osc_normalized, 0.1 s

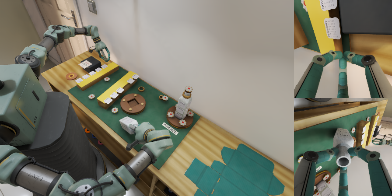R 536 -97 194, -28 66 -70, 8 74 67, 23, tips 0 -19 145, 17 10 146, -17 11 146. L 383 661 68, 34 -40 -85, -81 33 -48, 4, tips 0 10 147, 9 -5 147, -9 -5 147. Base. Camera 492 -510 898, 14 65 -75, 99 -16 4

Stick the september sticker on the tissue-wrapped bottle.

[0.000, 0.000, 0.000, 0.000, 0.000, 0.000, 0.89, 0.000, 0.000, 0.000, 0.000, 0.000, 0.000, 0.000, 0.000, 0.000, -0.003, -0.008, 0.006, 0.000, 0.000, 0.000, 0.94, 0.000, 0.000, 0.000, 0.000, 0.000, 0.000, 0.000, 0.000, 0.000, 0.000, 0.000, 0.000]
